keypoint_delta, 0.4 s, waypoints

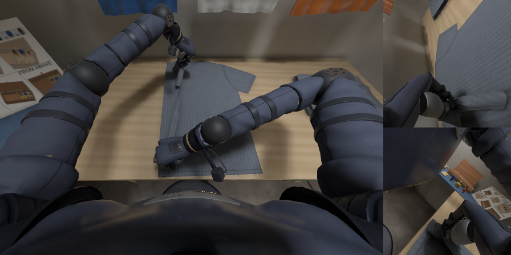R -88 442 108, -29 96 -4, -93 -29 -24, 0, tips 12 38 125, 21 49 125, 4 51 126, -12 47 122, -28 49 109. L -38 392 595, -23 93 29, -96 -16 -24, 0, tips 15 -38 125, 22 -51 126, 4 -50 125, -12 -47 121, -27 -49 109. Base. Head 0 60. Camera 1291, 0 87 50, 100 0 0

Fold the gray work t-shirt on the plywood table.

R514510501489496500490495500t507534483i498482491m501490495r500501500l501500500 L531531497484493507492497509t504465483i497520491m501509495r500500500l500499500 B500500500
